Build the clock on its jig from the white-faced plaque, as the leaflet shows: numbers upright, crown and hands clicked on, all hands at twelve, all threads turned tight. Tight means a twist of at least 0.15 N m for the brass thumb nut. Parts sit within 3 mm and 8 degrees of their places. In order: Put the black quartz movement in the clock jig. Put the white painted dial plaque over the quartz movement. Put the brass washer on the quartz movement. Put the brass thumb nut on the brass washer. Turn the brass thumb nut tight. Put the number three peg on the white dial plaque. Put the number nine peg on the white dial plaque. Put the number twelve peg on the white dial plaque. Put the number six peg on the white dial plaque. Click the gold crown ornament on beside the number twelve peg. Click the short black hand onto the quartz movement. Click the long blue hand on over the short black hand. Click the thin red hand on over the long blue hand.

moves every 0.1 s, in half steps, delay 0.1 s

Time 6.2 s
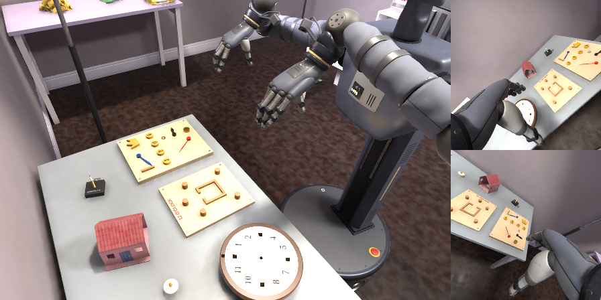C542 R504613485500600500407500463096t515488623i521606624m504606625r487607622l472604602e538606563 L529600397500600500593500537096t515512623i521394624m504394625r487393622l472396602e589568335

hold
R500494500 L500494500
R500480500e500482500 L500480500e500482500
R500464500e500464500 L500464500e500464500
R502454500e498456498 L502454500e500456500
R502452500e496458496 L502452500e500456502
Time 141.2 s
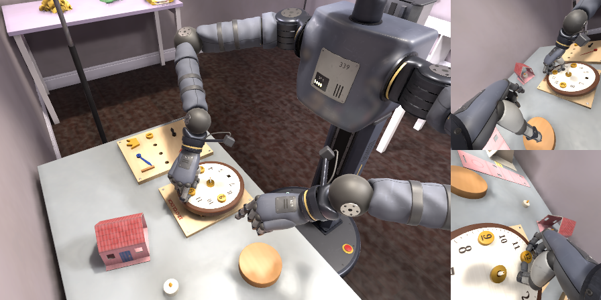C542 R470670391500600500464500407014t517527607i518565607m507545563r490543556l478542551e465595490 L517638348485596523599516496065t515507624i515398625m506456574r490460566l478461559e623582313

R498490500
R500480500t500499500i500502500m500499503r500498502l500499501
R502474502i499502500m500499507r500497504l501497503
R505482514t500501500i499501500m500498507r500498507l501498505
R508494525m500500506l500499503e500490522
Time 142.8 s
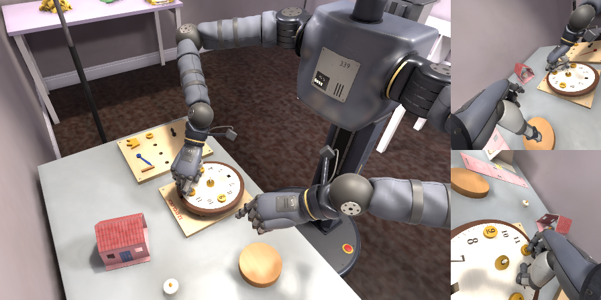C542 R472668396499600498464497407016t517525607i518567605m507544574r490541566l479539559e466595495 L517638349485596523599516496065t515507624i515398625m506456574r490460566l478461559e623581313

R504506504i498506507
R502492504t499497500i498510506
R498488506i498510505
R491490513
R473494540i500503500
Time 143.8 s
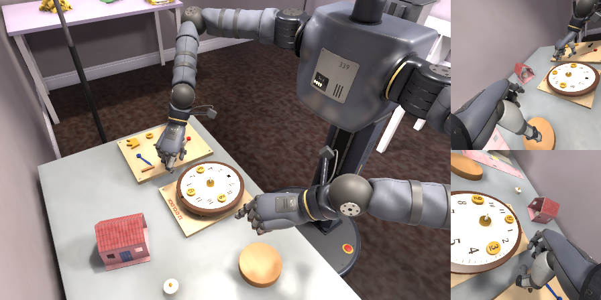C542 R456665420500600500465500406022t516521607i516573608m507544574r490541566l479539559e469587514 L517638348485596523599516496065t515507624i515398625m506456574r490460566l478461559e623582313

R425500611
R425500611500496500500
R425502611
R428506607e527498540
R434514597502496500500
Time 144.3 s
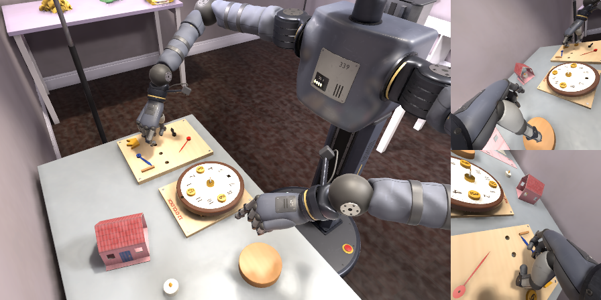C542 R435666450500600499467500406022t516522607i517572608m507544574r490541566l479539559e479586534 L517638348485596523599516496065t515507624i515398625m506456574r490460566l478461559e623582313

R444520580
R466522552
R484516523
R496508506
hold
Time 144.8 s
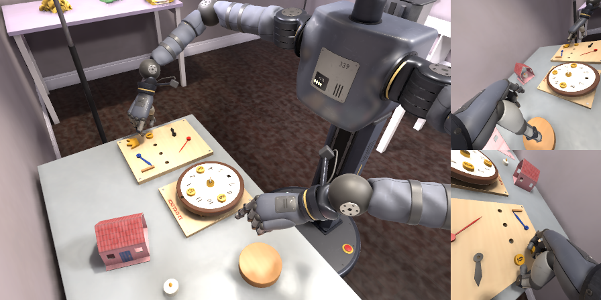C542 R425670465500600500468500405022t516522607i517572608m507544574r490541566l479539559e482587538 L517638348485596523599516496065t515507624i515398625m506456574r490460566l478461559e623582313

hold
hold
R500520500
R502538500t501504500i501496500
R502538500i501495500
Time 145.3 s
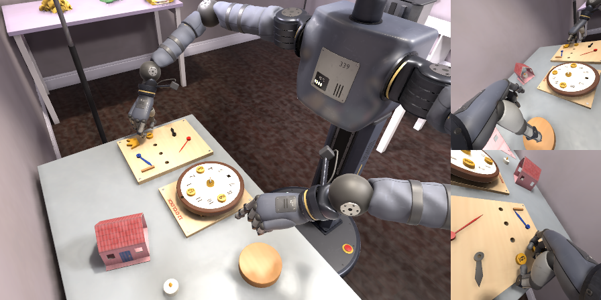C542 R425672465500600500468500405022t516522607i517572608m507544574r490541566l479539559e481588537 L517638348485596523599516496065t515507624i515398625m506456574r490460566l478461559e623582313

R500528500t501504500i501495500
R500516500i500495500
Rt500502500i500495500
Rt500502500i500496501
Rt500499500i500499500
Rt500502498i500497498m500500499r500500498l500500499
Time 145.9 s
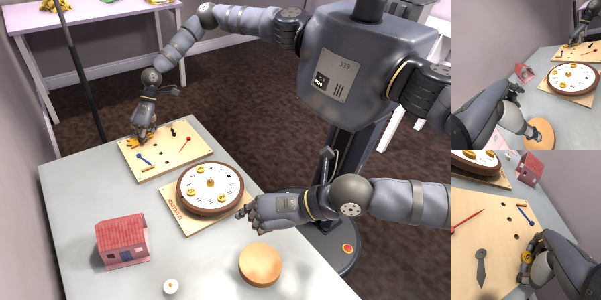C542 R425678465500600500468500405013t517526607i518564608m507544574r490541566l479539559e480590535 L517638348485596523599516496065t515507624i515398625m506456574r490460566l478461559e623582313

Rt500506497i501495497m500500497r500500497l501500497
Rt501507498i501494498
Rt500507498i501492498m500500497r500500497l501501497
R500500500m500500497r500500497
R500494500m500500497l500501498
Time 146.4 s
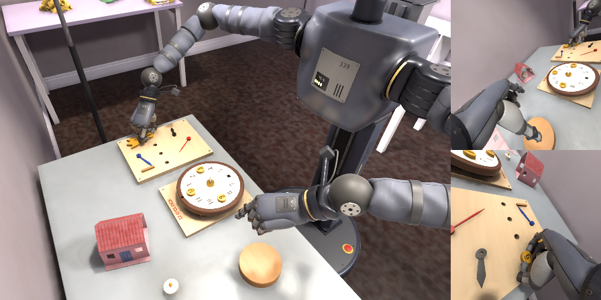C542 R425678465500600500468500405012t517527606i518565607m507544570r490541562l479539556e480590535 L517638348485596523599516496065t515507624i515398625m506456574r490460566l478461559e623582313

R502482500m500500497r500500497l500500498
R508466495
R532438474m500500497r500501497l500501498
R560420454
R583442436t501506497i502492496m500500497r500501498l500501498e511476517
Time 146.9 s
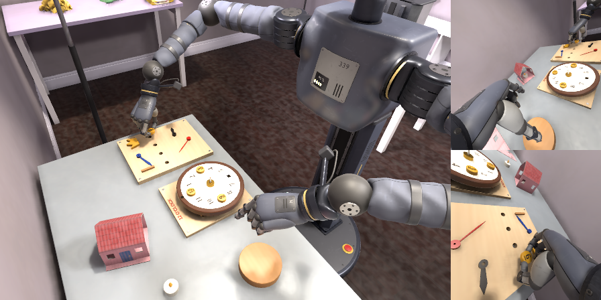C542 R430668461500600500468500405012t517528607i517565608m507544566r490541558l479540553e482587538 L517638348485596523599516496065t515507624i515398625m506456574r490460566l478461559e623582313

R598474423e496484498
R605494416
R607500416t500506497m500501499r499501499l500501500
R607500416
R605500416
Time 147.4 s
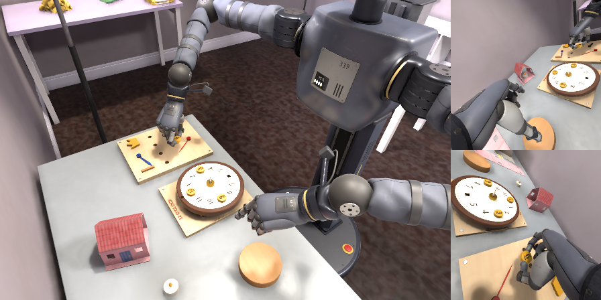C542 R458662440500600501469501405012t518528607i518565608m507545563r490542556l478542551e481584537 L517638348485596523599516496065t515507624i515398625m506456574r490460566l478461559e623582313

R605500418
R605500418e458520421
R605500416498502500500e457524404
R603500420
R585500432
